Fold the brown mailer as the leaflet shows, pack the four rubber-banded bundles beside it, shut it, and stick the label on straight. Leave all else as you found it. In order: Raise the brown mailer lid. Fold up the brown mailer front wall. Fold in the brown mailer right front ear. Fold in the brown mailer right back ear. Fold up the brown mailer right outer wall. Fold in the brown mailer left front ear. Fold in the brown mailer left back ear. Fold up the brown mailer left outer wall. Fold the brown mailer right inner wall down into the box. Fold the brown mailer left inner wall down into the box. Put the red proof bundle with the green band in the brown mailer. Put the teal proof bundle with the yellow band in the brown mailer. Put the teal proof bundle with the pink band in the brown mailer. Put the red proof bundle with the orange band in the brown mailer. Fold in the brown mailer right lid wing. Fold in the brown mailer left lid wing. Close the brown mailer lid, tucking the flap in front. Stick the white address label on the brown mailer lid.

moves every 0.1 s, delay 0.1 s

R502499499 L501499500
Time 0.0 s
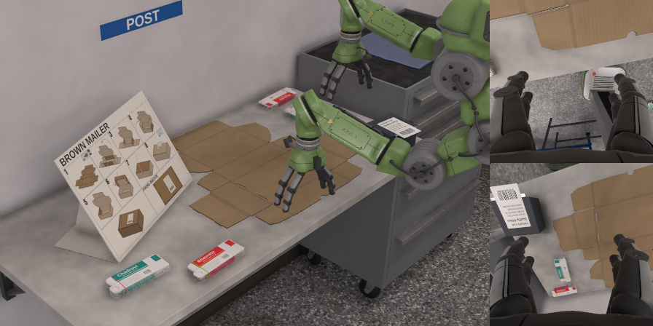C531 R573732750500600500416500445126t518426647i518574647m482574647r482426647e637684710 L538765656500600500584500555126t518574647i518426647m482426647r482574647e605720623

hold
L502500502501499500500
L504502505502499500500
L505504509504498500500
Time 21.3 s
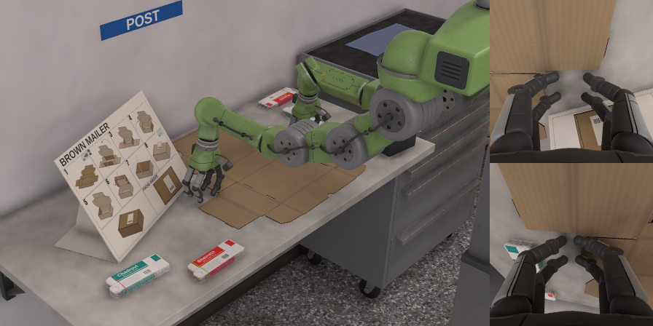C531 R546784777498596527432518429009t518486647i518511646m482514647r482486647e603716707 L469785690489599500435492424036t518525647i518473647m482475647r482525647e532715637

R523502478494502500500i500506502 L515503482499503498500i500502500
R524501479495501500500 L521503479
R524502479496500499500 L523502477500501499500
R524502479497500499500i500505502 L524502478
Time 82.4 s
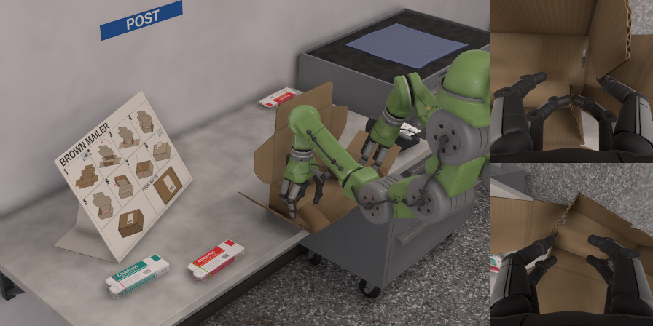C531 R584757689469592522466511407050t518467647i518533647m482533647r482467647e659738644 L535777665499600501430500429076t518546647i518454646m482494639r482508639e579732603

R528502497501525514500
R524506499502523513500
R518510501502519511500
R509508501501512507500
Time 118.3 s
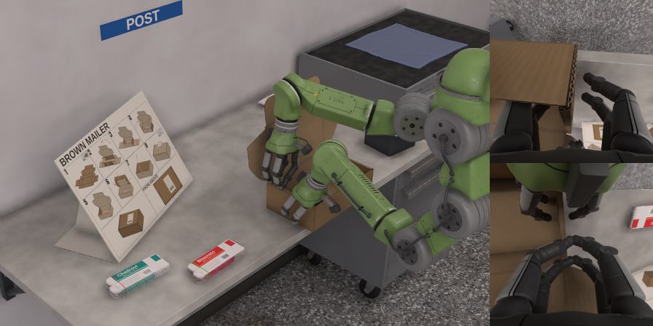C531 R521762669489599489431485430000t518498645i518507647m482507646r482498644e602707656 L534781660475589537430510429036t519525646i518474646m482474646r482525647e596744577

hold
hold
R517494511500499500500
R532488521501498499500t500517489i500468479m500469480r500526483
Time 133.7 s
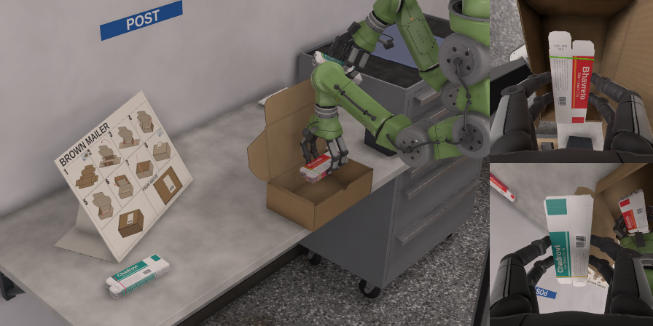C531 R564705728446583514517527405052t519465646i518534646m482534646r482465646e644714709 L552758686500600500427500569053t519534646i518465646m482466646r482534646e602711631

R520530481503487490500
R524540486502488487500
R526546489501489485500
R526547489501490484500
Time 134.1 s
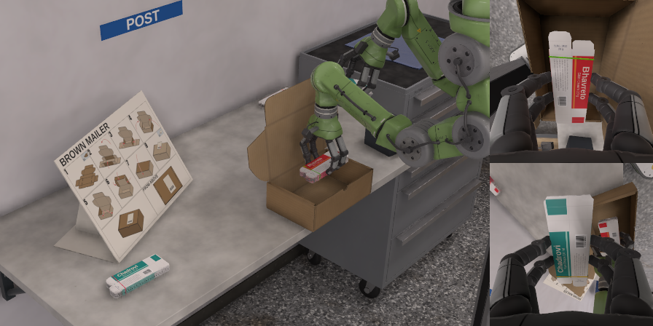C531 R571717720455589510538529412052t519465646i518534646m482534646r482465646e654715708 L552758686500600500427500569053t519534646i518465646m482466646r482534646e602711631

R524546492500490484500
R521545496499489484500
R519545501499489484500
R518544503498489485500
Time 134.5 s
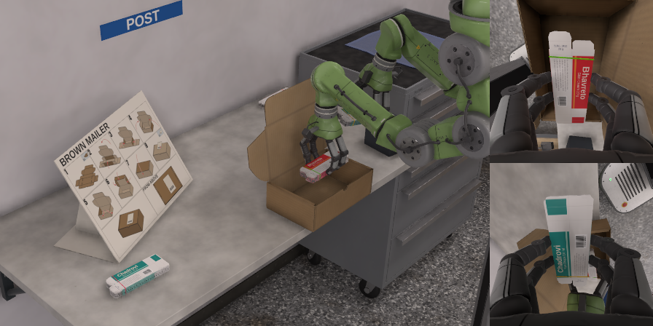C531 R581737717475597505557519420052t519465646i518534646m482534646r482465646e663716707 L552758686500600500427500569053t519534646i518465646m482466646r482534646e602711631

R517543505498489485500
R515540505498490486500
R510525503499493491500
R504509501
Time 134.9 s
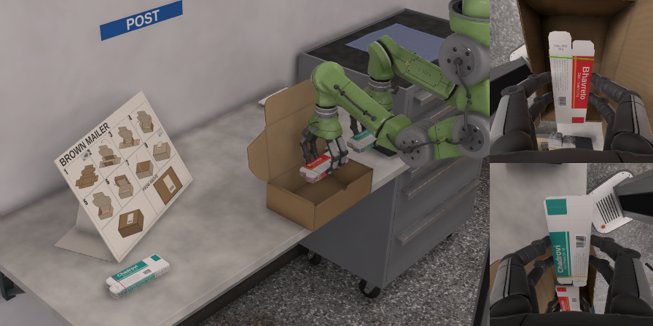C531 R589755718497600500571503430052t519465646i518534646m482534646r482465646e663716705 L552758686500600500427500569053t519534646i518465646m482466646r482534646e602711631

hold
hold
L501515500
L500531500
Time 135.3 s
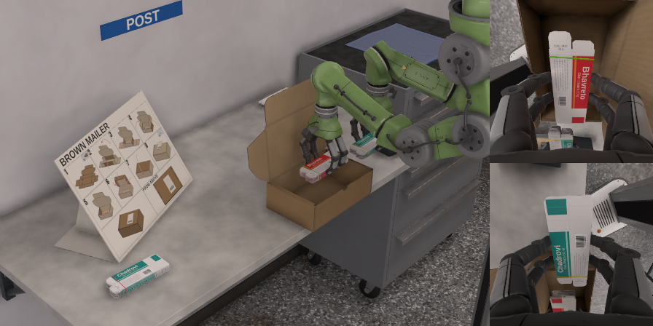C531 R590758719499600500573500431052t519465646i518534646m482534646r482465646e663716705 L552758686500600500427500569053t519534646i518465646m482466646r482534646e602711631

L501540499
L500538499
L501536500
L501532500
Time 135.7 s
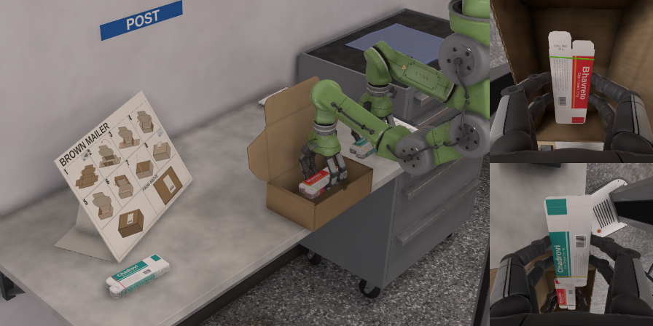C531 R590758719499600500573500431052t519465646i518534646m482534646r482465646e663716705 L551772686501600500427501569053t519534646i518465646m482466646r482534646e603716630

L501524499
L501515499
L501506499
hold
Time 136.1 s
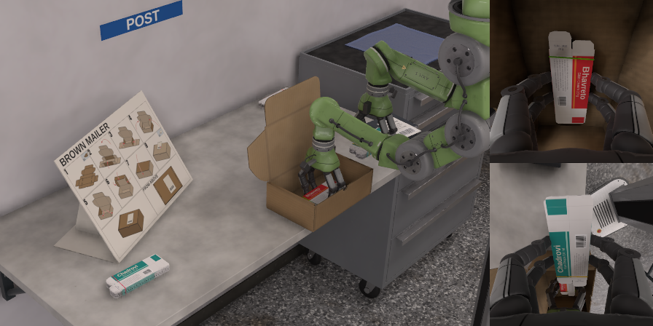C531 R590758719499600500573500431052t519465646i518534646m482534646r482465646e663716705 L551783686501600500427501569053t519534646i518465646m482466646r482534646e603719630

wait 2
Lt500489498i500515498m500516497r500484497
Lt500496499i500505499m500505499r500495499
Lt500501500i500499500m500499500r500501500
Lt500501500i500499500m500499500r500501500
Lt500502500i500499500m500499500r500502500
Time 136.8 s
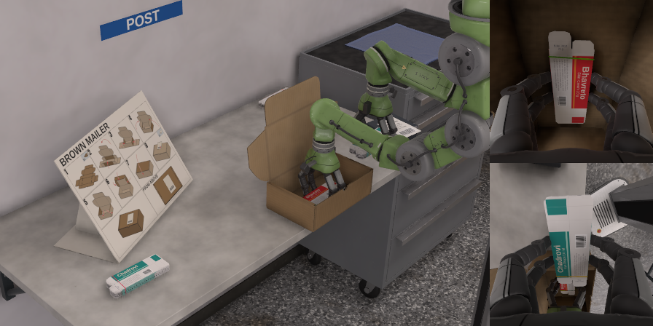C531 R590758719499600500573500431052t519465646i518534646m482534646r482465646e663716705 L551784686500600500427500569055t519535646i518464646m482464646r482535646e603719630

Lt500502500i500498500m500498500r500502500
Lt500506500i500495500m500495500r500506500
Li500495500m500495500
Lr500504500
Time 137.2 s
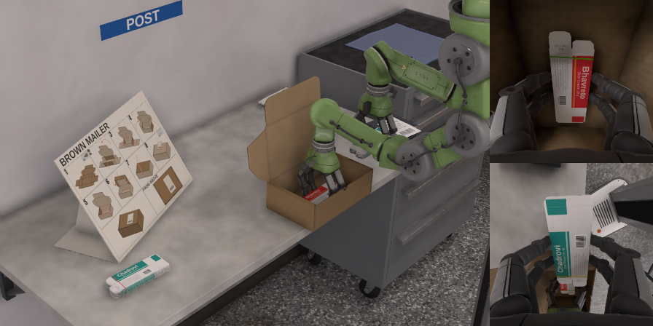C531 R590758719499600500573500431052t519465646i518534646m482534646r482465646e663716705 L551783686500600500427500569061t519538646i518462646m482462646r482538647e603719630

hold
hold
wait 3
L500497500
L500490500
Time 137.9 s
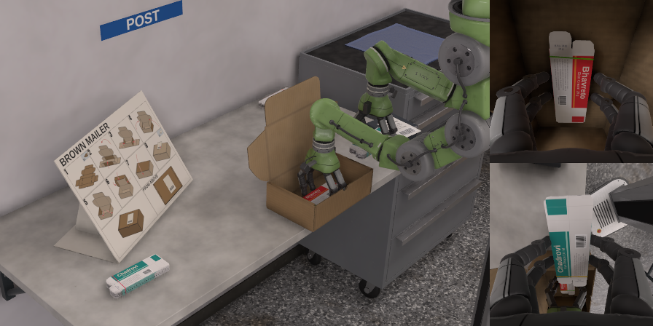C531 R590758719499600500573500431052t519465646i518534646m482534646r482465646e663716705 L551783686500600500427500569068t519542646i518458646m482458646r482542647e603719630

L501481499
L501466499
R498499497 L500454498
R483499484 L495454492
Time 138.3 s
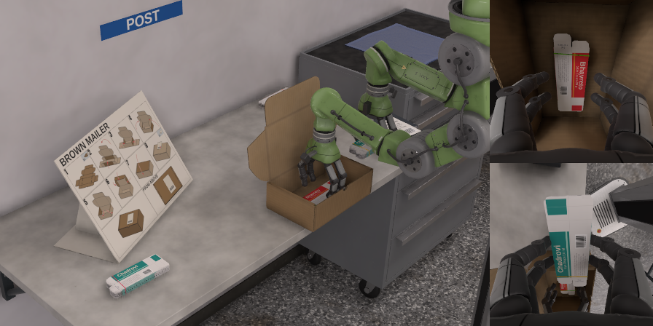C531 R590758719499600500573500431052t519465646i518534646m482534646r482465646e663716705 L551773686500600500427500569068t519542646i518458646m482458646r482542647e603718629

R466499470 L489463483
R457499463 L479478472
R455499462 L470490462499500500500
R454499461 L467496456
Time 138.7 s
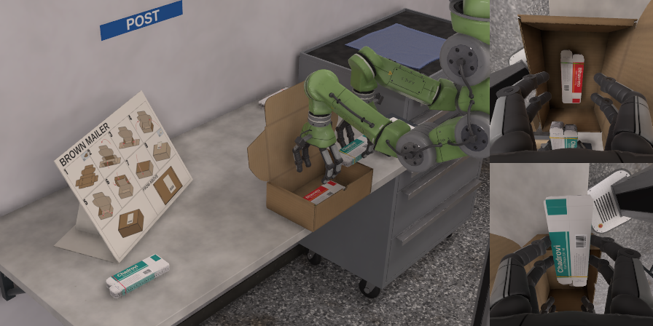C531 R576758707500600500573500431052t519465646i518534646m482534646r482465646e652718709 L545760678500600501427500569068t519542646i518458646m482458646r482542647e602712628

R455499461 L467496455
R457500462 L468496455
R461503466 L468496456
R472515476 L468496457
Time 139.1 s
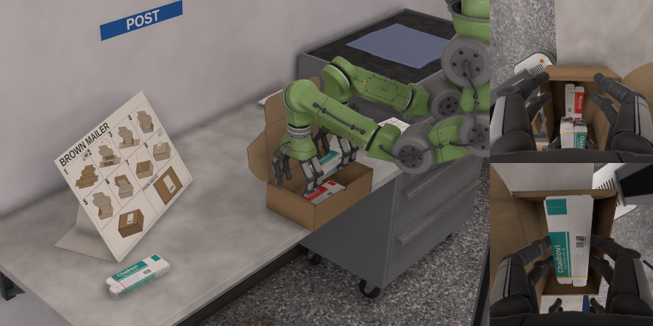C531 R557759692500600501573500431052t519465646i518534646m482534646r482465646e632719707 L531759660500600500427500569068t519542646i518458646m482458646r482542647e599711624

R485528486 L470496460
R495539495 L481497474
R499542499
R502534501
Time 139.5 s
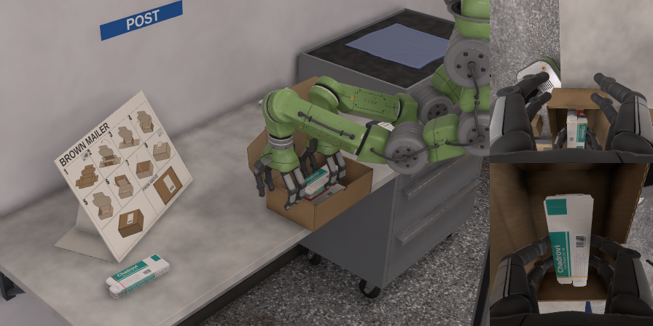C531 R551771686500600500573500431052t519465646i518534646m482534646r482465646e624723704 L520758646500600500427500569068t519542646i518458646m482458646r482542647e593709622

R502521501
R502509501
Re500496500
R501500501500500500500
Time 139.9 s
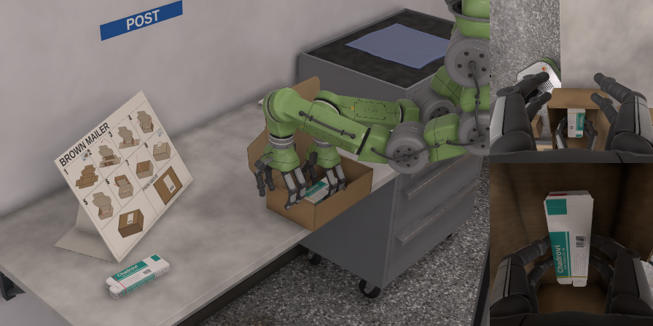C531 R551779686499600500573500431052t519465646i518534646m482534646r482465646e626726705 L521758646500600500427500569068t519542646i518458646m482458646r482542647e593709622

hold
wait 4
R501500501
hold
hold
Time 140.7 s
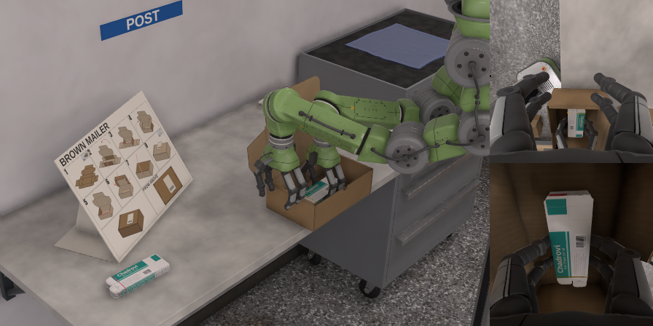C531 R551779686499600500573500431052t519465646i518534646m482534646r482466646e626725705 L521758646500600500427500569068t519542646i518458646m482458646r482542647e593709622

hold
Rt500507499i500490499m500490499r500511498 L488501492500485500500t500506500i500495500m500494500r500505500
Rt500501500i500499500m500499500r500501500 L475503484500470500500i500494500r500506500
Rt500499500i500501500m500501500r500499500 L469503479500463500500
Rt500498500i500501500m500501500r500498500 L469503479500463500500
